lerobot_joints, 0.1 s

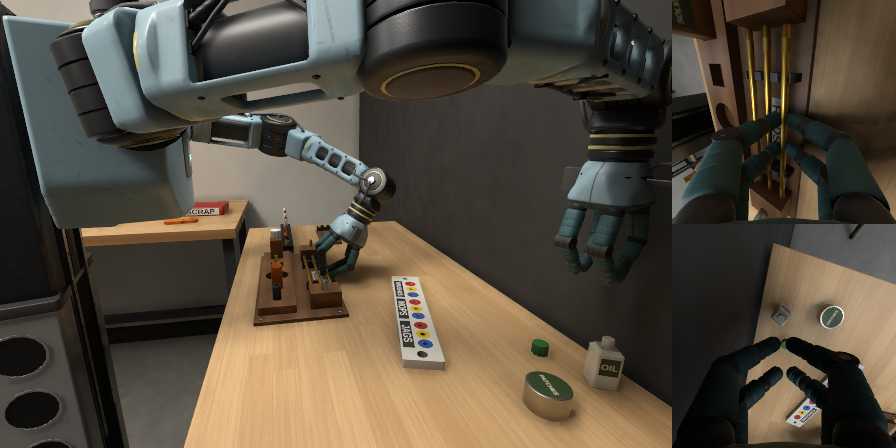R joints 101 52 -107 62 -80 86 8, 566 -419 151, 0 0 -100, -100 -1 0, 4, tips 19 -11 130, 19 9 128, -19 10 129, -19 -9 129. L joints 85 3 -111 66 -63 91 44, 388 15 26, -51 14 -85, 82 -22 -53, 2, tips 19 9 130, 19 -9 130, -19 -10 131, -19 8 131. Torso joints 672. Base. Camera 105 -625 309, 42 87 -25, 90 -43 -1
{"right_j1.pos": 101.4, "right_j2.pos": 52.2, "right_j3.pos": -107.0, "right_j4.pos": 62.3, "right_j5.pos": -80.1, "right_j6.pos": 85.9, "right_j7.pos": 8.4, "right_grip.pos": 4, "right_thumb_x.pos": 18.5, "right_thumb_y.pos": -10.8, "right_thumb_z.pos": 129.8, "right_index_x.pos": 18.6, "right_index_y.pos": 9.4, "right_index_z.pos": 128.4, "right_middle_x.pos": -18.6, "right_middle_y.pos": 10.3, "right_middle_z.pos": 128.8, "right_ring_x.pos": -18.6, "right_ring_y.pos": -9.0, "right_ring_z.pos": 128.7, "left_j1.pos": 84.9, "left_j2.pos": 3.1, "left_j3.pos": -111.3, "left_j4.pos": 65.7, "left_j5.pos": -62.7, "left_j6.pos": 90.8, "left_j7.pos": 43.6, "left_grip.pos": 2, "left_thumb_x.pos": 18.6, "left_thumb_y.pos": 9.0, "left_thumb_z.pos": 130.3, "left_index_x.pos": 18.6, "left_index_y.pos": -9.1, "left_index_z.pos": 130.2, "left_middle_x.pos": -18.6, "left_middle_y.pos": -9.5, "left_middle_z.pos": 130.6, "left_ring_x.pos": -18.6, "left_ring_y.pos": 8.3, "left_ring_z.pos": 130.5, "t1.pos": 671.7, "forward.pos": 0.0, "left.pos": 0.0, "turn_left.pos": 0.0}

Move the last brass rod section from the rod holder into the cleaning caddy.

{"right_j1.pos": 101.4, "right_j2.pos": 52.2, "right_j3.pos": -107.0, "right_j4.pos": 62.3, "right_j5.pos": -80.1, "right_j6.pos": 85.9, "right_j7.pos": 8.4, "right_grip.pos": 0, "right_thumb_x.pos": 18.5, "right_thumb_y.pos": 7.4, "right_thumb_z.pos": 120.3, "right_index_x.pos": 18.6, "right_index_y.pos": -15.3, "right_index_z.pos": 113.8, "right_middle_x.pos": -18.6, "right_middle_y.pos": -14.9, "right_middle_z.pos": 113.2, "right_ring_x.pos": -18.6, "right_ring_y.pos": 15.7, "right_ring_z.pos": 113.2, "left_j1.pos": 84.9, "left_j2.pos": 3.1, "left_j3.pos": -111.3, "left_j4.pos": 65.7, "left_j5.pos": -62.7, "left_j6.pos": 90.8, "left_j7.pos": 43.6, "left_grip.pos": 0, "left_thumb_x.pos": 18.6, "left_thumb_y.pos": 2.1, "left_thumb_z.pos": 127.2, "left_index_x.pos": 18.6, "left_index_y.pos": 1.7, "left_index_z.pos": 125.1, "left_middle_x.pos": -18.6, "left_middle_y.pos": 2.5, "left_middle_z.pos": 125.4, "left_ring_x.pos": -18.6, "left_ring_y.pos": -3.1, "left_ring_z.pos": 125.0, "t1.pos": 671.7, "forward.pos": 0.0, "left.pos": 0.2, "turn_left.pos": 0.0}
